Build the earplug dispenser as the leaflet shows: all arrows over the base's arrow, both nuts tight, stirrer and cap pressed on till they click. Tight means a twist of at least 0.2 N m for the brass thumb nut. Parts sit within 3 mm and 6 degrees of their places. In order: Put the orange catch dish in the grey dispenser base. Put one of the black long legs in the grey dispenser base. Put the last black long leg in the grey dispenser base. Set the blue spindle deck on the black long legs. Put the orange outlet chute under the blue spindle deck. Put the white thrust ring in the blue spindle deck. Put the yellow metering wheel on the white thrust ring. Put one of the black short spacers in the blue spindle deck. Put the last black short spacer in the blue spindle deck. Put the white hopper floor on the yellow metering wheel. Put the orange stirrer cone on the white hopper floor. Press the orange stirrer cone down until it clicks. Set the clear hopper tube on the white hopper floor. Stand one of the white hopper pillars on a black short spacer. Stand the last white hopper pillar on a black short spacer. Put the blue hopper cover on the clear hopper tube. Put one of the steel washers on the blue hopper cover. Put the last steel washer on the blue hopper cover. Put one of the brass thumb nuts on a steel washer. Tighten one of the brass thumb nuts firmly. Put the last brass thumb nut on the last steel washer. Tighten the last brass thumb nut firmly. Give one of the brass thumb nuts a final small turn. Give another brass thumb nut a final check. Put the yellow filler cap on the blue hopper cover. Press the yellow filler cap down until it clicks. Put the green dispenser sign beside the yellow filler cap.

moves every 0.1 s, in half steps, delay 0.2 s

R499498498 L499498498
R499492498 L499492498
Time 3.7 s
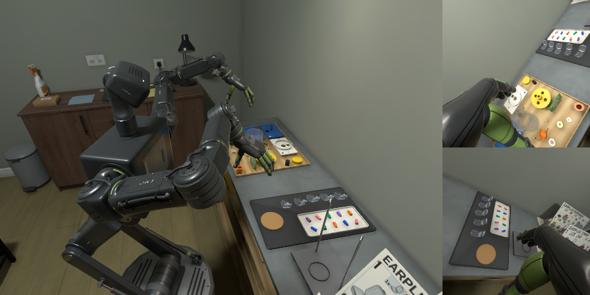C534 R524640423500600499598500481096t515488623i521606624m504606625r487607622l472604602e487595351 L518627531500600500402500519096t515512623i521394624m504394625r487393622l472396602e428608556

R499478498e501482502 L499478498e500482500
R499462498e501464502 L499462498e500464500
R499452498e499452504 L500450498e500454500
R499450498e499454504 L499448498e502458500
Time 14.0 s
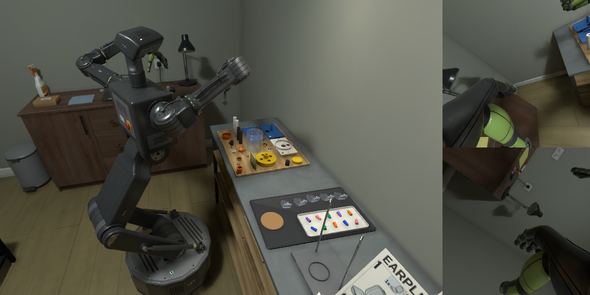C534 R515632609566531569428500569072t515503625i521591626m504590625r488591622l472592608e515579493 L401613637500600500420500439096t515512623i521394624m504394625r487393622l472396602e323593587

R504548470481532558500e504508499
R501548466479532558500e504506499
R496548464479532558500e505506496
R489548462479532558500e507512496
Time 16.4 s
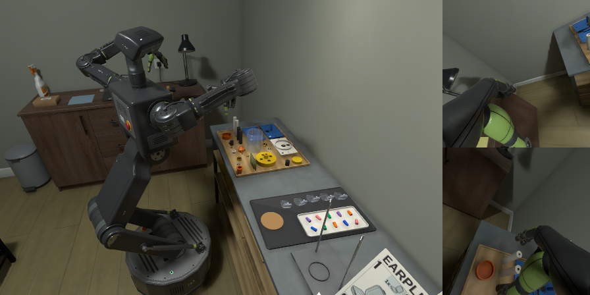C534 R504661584501600500504500600096t515489623i523605625m506605626r490540572l479536575e521588489 L401613638500600500420500439096t515512623i521394624m504394625r487393622l472396602e322593587

Rr500500498l500503493
Rr500500499l500501497
Rl500501497
Rr500500499
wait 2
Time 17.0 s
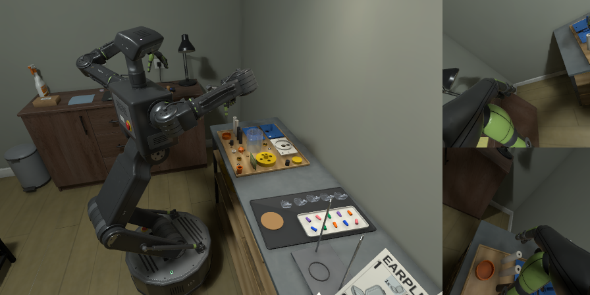C534 R504661584501600500503500600096t515488623i524604625m506606625r490540566l478539560e521588489 L401613638500600500420500439096t515512623i521394624m504394625r487393622l472396602e322593587

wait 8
R499488498500496500500t500504501i500498501m500498500
R499480498500490500500t500515502i500488501m500489500
R501480498500486500500m500488500
R501488498500482500500t500507501i500490500m500489500
R501506498500476500500t500503500i500499499m500495500
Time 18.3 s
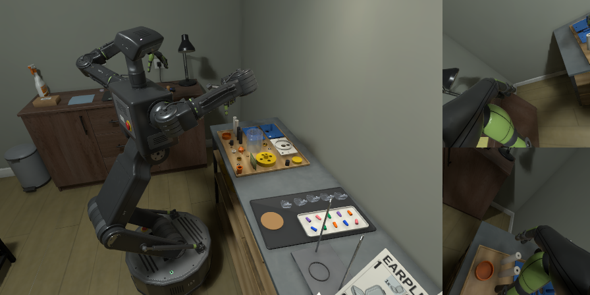C534 R504659584501600500499500600087t515496625i524597626m506600626r490540566l478539560e522589488 L401613638500600500420500439096t515512623i521394624m504394625r487393622l472396602e322593587

R498528499500472500500t500499500i500502500m501500500
R498552499500468500500t500514500i500496500m500495499r500500499l500500499e509554508
R498570499500466500500t500502500i500498500m500498500r500501500l501500500
R496578501502466499500t501514500i500492500m500492499r500500499l501500499
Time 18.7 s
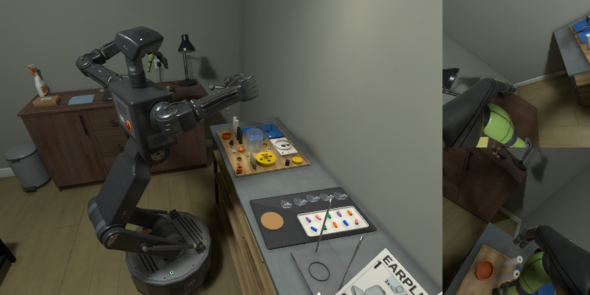C534 R504663584501600500480500598077t515501625i524593626m506593625r490540566l478539560e524598488 L401613637500600500420500439096t515512623i521394624m504394625r487393622l472396602e322593587

R496580501502466499500t500495499i500501499m500501500r500500501l500500501
R498572499500468500500m500501500
R498566499499472498500i500503500
R498556501501478498500e487546518
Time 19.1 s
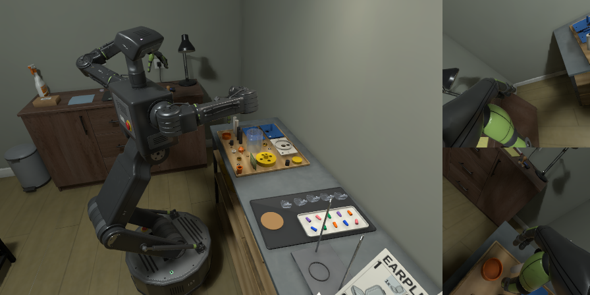C534 R503679585500600500456500590064t515509625i524588625m506588625r490540566l479539559e524615491 L401613638500600500420500439096t515512623i521394624m504394625r487393622l472396602e322593587

R498550501502484499500e487536514
R502538499502490499500
R499524498500494500500
R501510498
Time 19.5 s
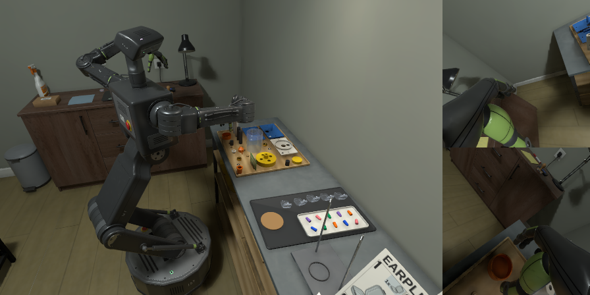C534 R503693585501600500443500582071t515504624i524590626m506590625r490540566l478539560e521624494 L401613638500600500420500439096t515512623i521394624m504394625r487393622l472396602e322593587

hold
R499498498
hold
hold
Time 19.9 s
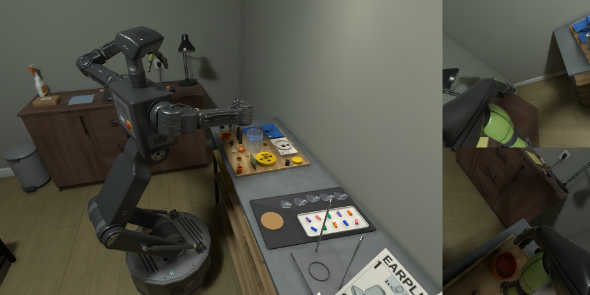C534 R503694585501600500442500581071t515504624i524590626m506590625r490540566l478539560e521625495 L401613638500600500420500439096t515512623i521394624m504394625r487393622l472396602e322593587

hold
R499496496
hold
R501496496
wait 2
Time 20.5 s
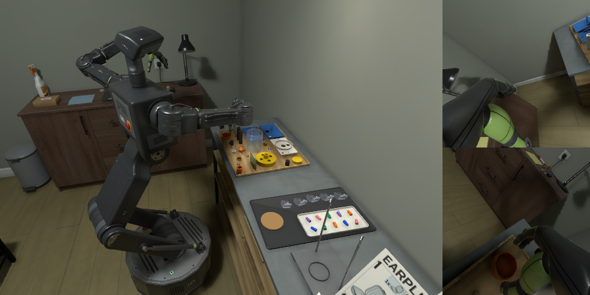C534 R503694585501600500442500581071t515503624i524590626m506590625r490540566l478539560e521625494 L401613638500600500420500439096t515512623i521394624m504394625r487393622l472396602e322593587

hold
R499508498
R499520496
R499528496
R501530498
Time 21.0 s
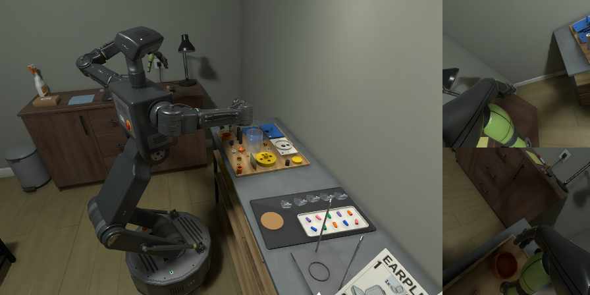C534 R503697585501600500442500581071t515503624i524590626m506590625r490540566l478539560e521626495 L401613638500600500420500439096t515512623i521394624m504394625r487393622l472396602e322593587

R499526498
R499516498
R499508498
hold
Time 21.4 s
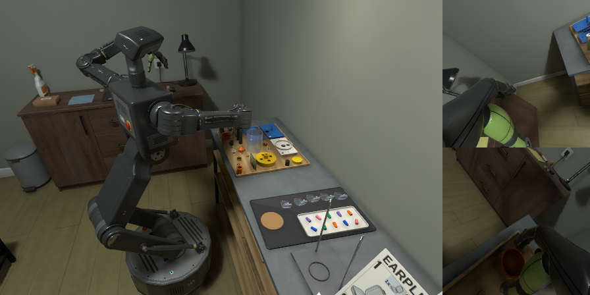C534 R503702585501600500442500581071t515503624i524590626m506590625r490540566l478539560e519630495 L401613638500600500420500439096t515512623i521394624m504394625r487393622l472396602e322593587

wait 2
Rt500506500i500496500m500495500
hold
Rt500506500i500496500m500495500
Rt500505500i500496500m500495500
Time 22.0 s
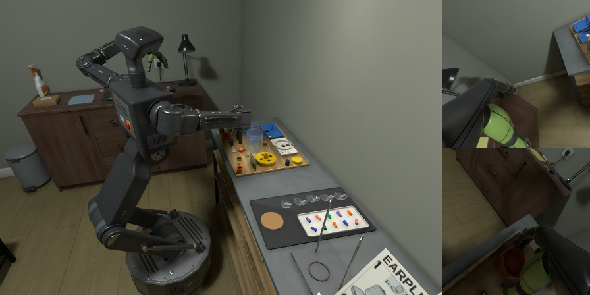C534 R503702585501600500442500581067t515506624i524588626m506588625r490540566l478539560e519631495 L401613638500600500420500439096t515512623i521394624m504394625r487393622l472396602e322593587

Rt500505500i500496500m500495500
Ri500496500m500495500
Rt500504500i500496500m500495500
Rt500499500i500495500m500501500
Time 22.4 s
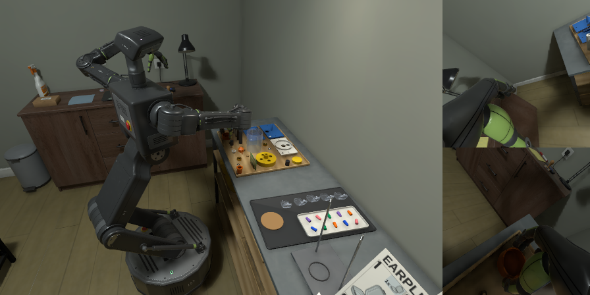C534 R503702585501600500442500581056t515512624i524583626m506582625r490540566l478539560e519630495 L401613638500600500420500439096t515512623i521394624m504394625r487393622l472396602e322593587

Ri500495500m500501500
Ri500495500
Rt500505500i500499500m500497500r500500499l501500499
Rt501510499i500499499m500495499r500500498l501500498
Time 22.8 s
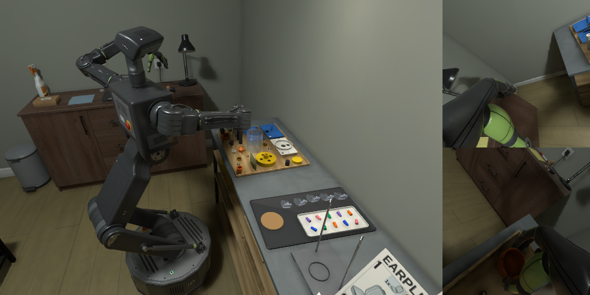C534 R503702585501600500442500581055t515510624i524578626m506582625r490540566l478539560e519630495 L401613638500600500420500439096t515512623i521394624m504394625r487393622l472396602e322593587

Rt501513499i500496499m500493499r500500497l501500497
Ri499494499r500500497
Rt500511499i499493499m500493499r500500497l501500497
Rm500493499r500500497
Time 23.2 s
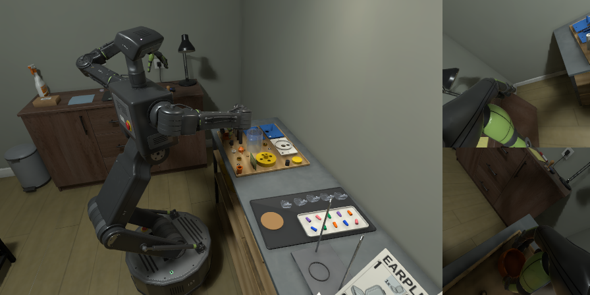C534 R503702585501600500442500581050t515514624i524578625m506580625r490540563l479539557e519630495 L401613638500600500420500439096t515512623i521394624m504394625r487393622l472396602e322593587

Rr500500497l500500498
Rr500500497l500500498
hold
R499492496r500501497l500501498
R499480496
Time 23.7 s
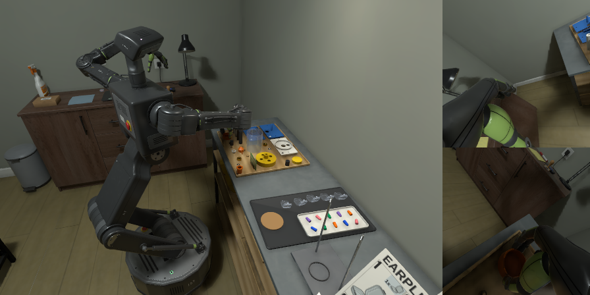C534 R503702585501600500442500581050t515513624i523577625m506580625r490540560l479539554e519630495 L401613638500600500420500439096t515512623i521394624m504394625r487393622l472396602e322593587

R501464496
R499450498r499501498l500501498e509466495
R499432498e511452495
R499416496
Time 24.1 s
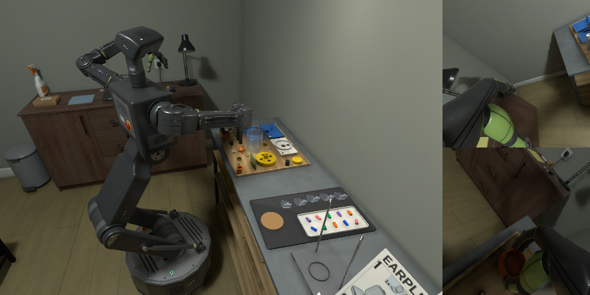C534 R503697585501600500442500581050t515513624i523577625m506580625r490541558l479540553e521626494 L401613638500600500420500439096t515512623i521394624m504394625r487393622l472396602e322593587

R501404496t500512499r500502499l500501499
R499394496
R499388496e504436493
R498386494501500502500e502432493
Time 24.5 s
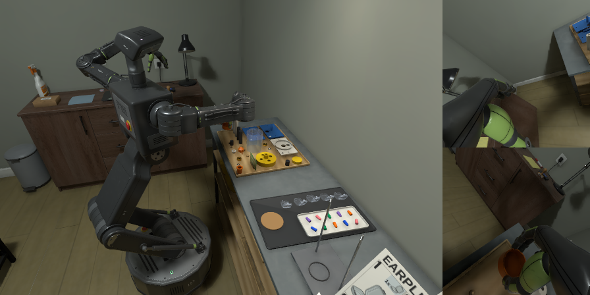C534 R503679585501600500442500581050t515513624i523577625m506580625r490542556l478542551e523615492 L401613638500600500420500439096t515512623i521394624m504394625r487393622l472396602e322593587

R501388489501502502500
R504390478500506500500
R512406455500514500500
R521426429500524500500e519444422
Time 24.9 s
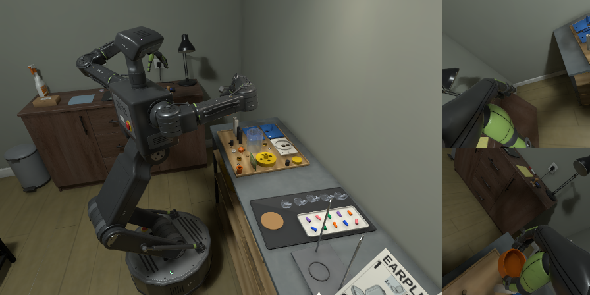C534 R503652582501600501444500583050t515513624i523577625m506580625r490543556l478542551e525601488 L401613638500600500420500439096t515512623i521394624m504394625r487393622l472396602e322593587

R530452410500532500500e520450403
R533472399499536502500e516464391
R534486394499538502500e509474387
R534490394500538500500e500480387
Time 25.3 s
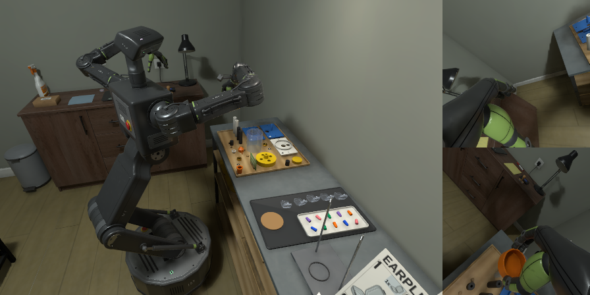C534 R508641568501600501460500592050t515513624i523577625m506580625r490543556l478542551e528591468 L401612637500600500420500439096t515512623i521394624m504394625r487393622l472396602e322593587

R532490395500536500500e494486385
R534490394498536501500e486492389
R534490394498538501500
R536490394498538501500 L499498498
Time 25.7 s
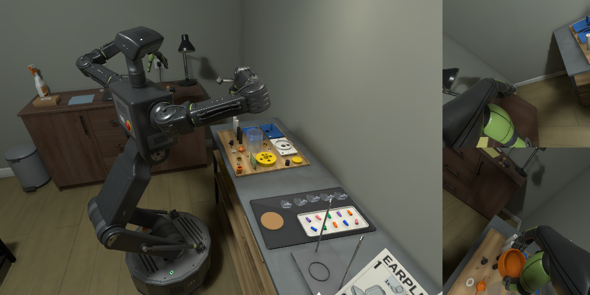C534 R515639545501600501487499599050t515513624i523577625m506580625r490543556l478542551e527588443 L401612637500600499420500439096t515512623i521394624m504394625r487393622l472396602e322593587

R536490394500538500500
R534490394500538500500
R536492394498538501500
R536492394498536501500
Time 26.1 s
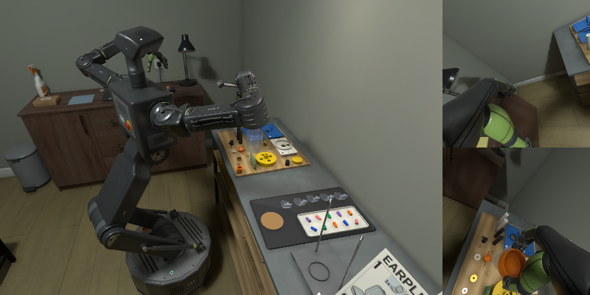C534 R523637523501600501516499599050t515513624i523577625m506580625r490543556l478542551e520593419 L401613637500600500420500439096t515512623i521394624m504394625r487393622l472396602e322593587

R536490394498536501500
R536490394498538501500
R538490393498538501500
R538492395498538501500
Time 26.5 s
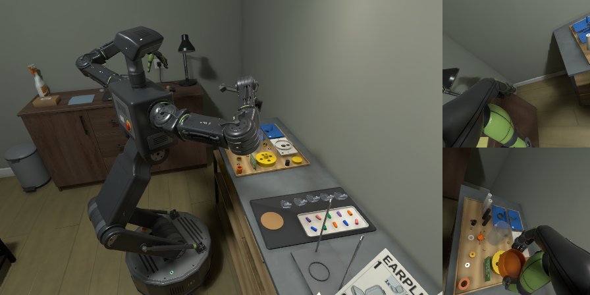C534 R530636500501600501543499590050t515513624i523577625m506580625r490543556l478542551e509605401 L401612637500600500420500439096t515512623i521394624m504394625r487393622l472396602e322593587

R538490395498538501500
R538490393496538501500e453554468
R538490393496536501500e457554473
R538490395498536501500e461548480
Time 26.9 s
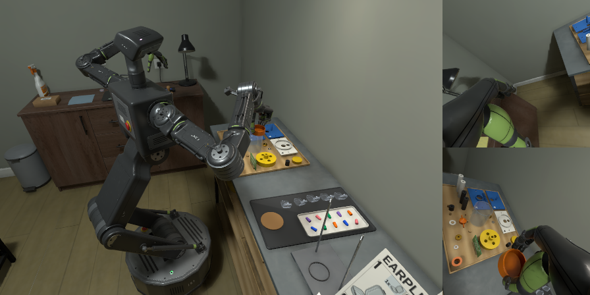C534 R538634474500600501569499572050t515513624i523577625m506580625r490543556l478542551e497617391 L401612637500600500420500439096t515512623i521394624m504394625r487393622l472396602e322594587

R538490395498538501500e464536485
R538490393498538501500t502512499i500495500e470532490
R538490393498538501500
R540490393498538501500
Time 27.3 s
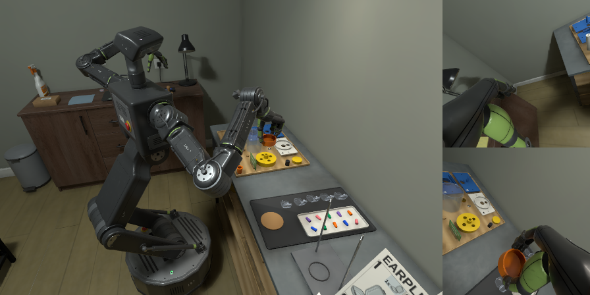C534 R545632455500600501585499553050t515513624i523577625m506580625r490543556l478542551e489626387 L401612637500600500420500439096t515512623i521394624m504394625r487393622l472396602e322593587

R538490395498538501500
R538490395496538501500e489510497
R538490393496538501500e494510500
R538490395498536501500e496504499
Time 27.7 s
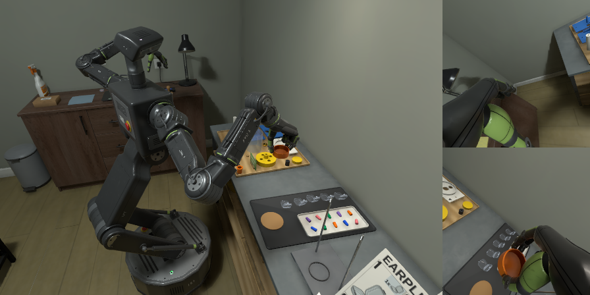C534 R552630432500600501596500527050t516514624i524577625m506580625r490543556l478542551e484630386 L401612637500600500420500439096t515512623i521394624m504394625r487393622l472396602e322594587

R540490393498536501500e499496498
R540490393498538501500e504490499
R538488395498538501500e508484500
R538488395498538501500e511482501
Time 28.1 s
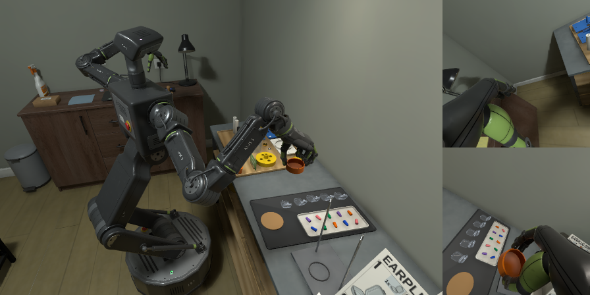C534 R560629408500600501600500499050t516514624i524577625m506580625r490543556l478542551e484630386 L401612637500600500420500439096t515512623i521394624m504394625r487393622l472396602e322594587

R538488395498538499500e515478502
R538488395498538499500e520476505
R537500398496536501500t499512499e521478506
R537522404496534501500
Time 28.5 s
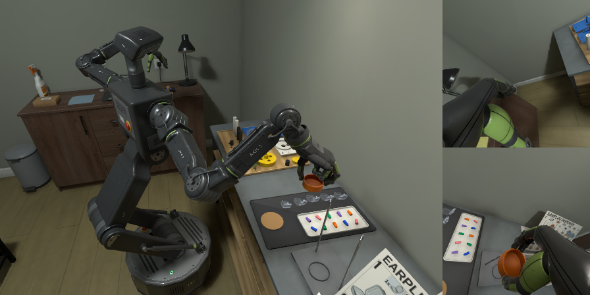C534 R567627385500600501596500471050t516514624i524577625m506580625r490543556l478542551e487626386 L401612637500600500420500439096t515512623i521394624m504394625r487393622l472396602e322594587

R531550422498528499500
R521580450498518499500
R512598476498510499500
R506606492e469536492
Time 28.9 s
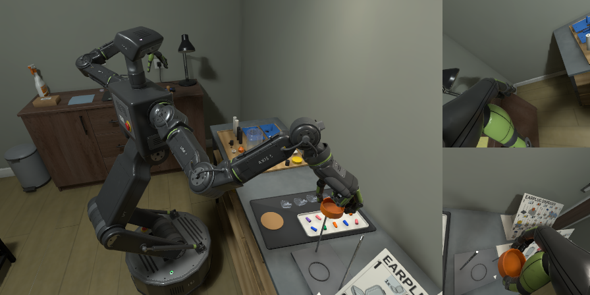C534 R574637365500600501586501449050t514514624i524577625m506580625r490543556l478542551e487625386 L401612637500600500420500439096t515512623i521394624m504394625r487393622l472396602e322594587

R502608501e472538496
R502608506e472534498
R502608506t502512498e477528498
R501608504e482528501
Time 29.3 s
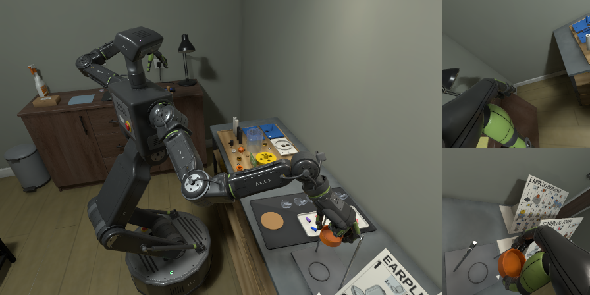C534 R575661364500600500585500448050t514514624i524577625m506580625r490543556l478542551e480632385 L401612637500600500420500439096t515512623i521394624m504394625r487393622l472396602e322593587

R501604502e488526503
R501594504e493524506
R501582504500502500500e498520507
R501568504e500520508
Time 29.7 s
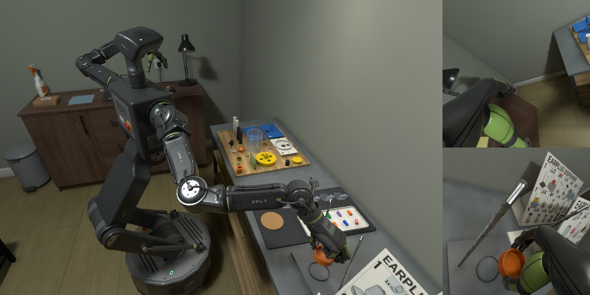C534 R575681364500600500585500448050t516514624i524577625m506580625r490543556l478542551e478637386 L401612637500600500420500439096t515512623i521394624m504394625r487393622l472396602e322593587

R501552502e502514506
R499536502
R499520504
hold
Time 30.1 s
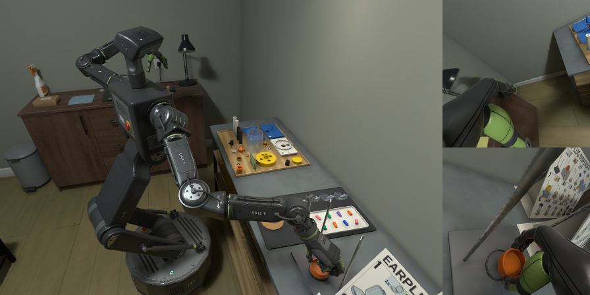C534 R574696365500600500585500447050t516514624i524577625m506580625r490543556l478542551e478641387 L401612637500600500420500439096t515512623i521394624m504394625r487393622l472396602e322594587

R501500502
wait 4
R501498504
hold
R501498504t500511499
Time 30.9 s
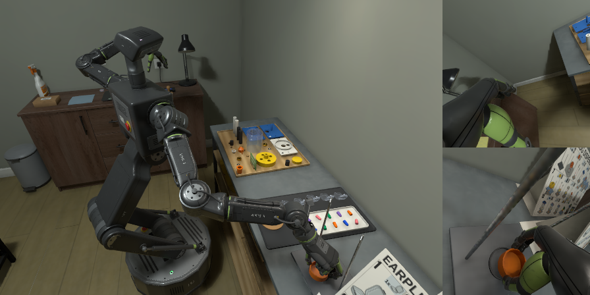C534 R574697365500600500585500447050t516514624i524577625m506580625r490543556l478542551e478641387 L401612637500600500420500439096t515512623i521394624m504394625r487393622l472396602e322594587

hold
hold
R506500505
R509502510
R510502512498500501500
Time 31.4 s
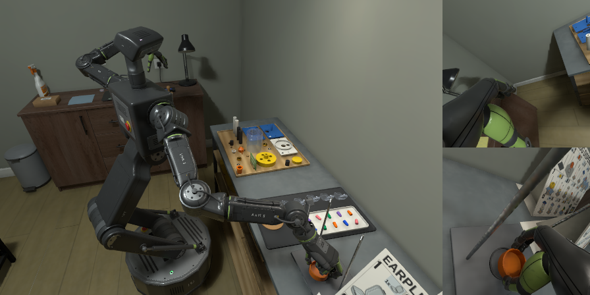C534 R575697366500600500585500447050t515513624i524577625m506580625r490543556l478542551e479641387 L401612637500600500420500439096t515512623i521394624m504394625r487393622l472396602e322594587

R507502510
R506500507
hold
hold
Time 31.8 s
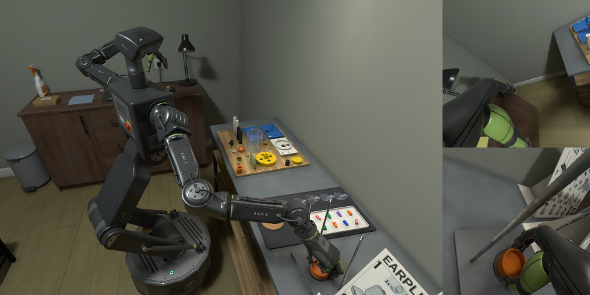C534 R576698367500600499585500447050t515513624i524577625m506580625r490543556l478542551e480640388 L401612637500600500420500439096t515512623i521394624m504394625r487393622l472396602e322594587

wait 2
R499500504
R499502504498500501500
R501504504
R502506501
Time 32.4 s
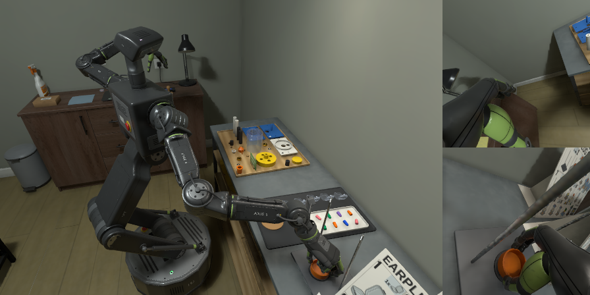C534 R576699367500600499585500447050t515513624i524577625m506580625r490543556l478542551e480641388 L401612637500600500420500439096t515512623i521394624m504394625r487393622l472396602e322594587

R502506501
R501504502
hold
hold
